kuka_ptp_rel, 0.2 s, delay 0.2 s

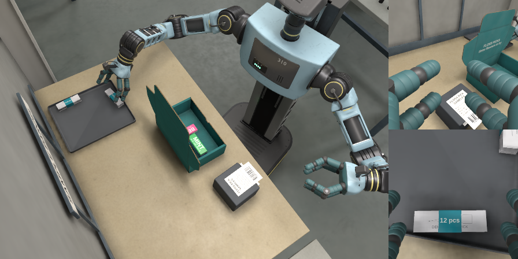R joints 19 55 3 105 50 -83 106, 554 -440 67, 61 -6 -79, -10 -99 0, 100, tips 19 -58 131, 19 58 131, -19 58 131, -19 -58 131. L joints 31 55 24 100 -67 88 -116, 468 338 316, 54 -81 -24, -82 -57 8, 24, tips 19 20 131, 19 -20 131, -19 -20 131, -19 20 131. Torso joints 553. Base. Camera 938 280 1133, -39 -29 -87, -66 75 5

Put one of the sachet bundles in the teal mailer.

R: PTP_REL {A1 -0.87, A2 -0.49, A3 -0.08, A4 -0.46, A5 -0.58, A6 1.14, A7 -0.29}
R: GRIP(81.3)
R: SET_thumb({thumb_x 0.0, thumb_y 12.2, thumb_z 0.0})
R: SET_index({index_x 0.0, index_y -11.3, index_z 0.1})
R: SET_middle({middle_x 0.0, middle_y -12.3, middle_z 0.1})
R: SET_ring({ring_x 0.0, ring_y 11.3, ring_z 0.1})
L: GRIP(24.0)
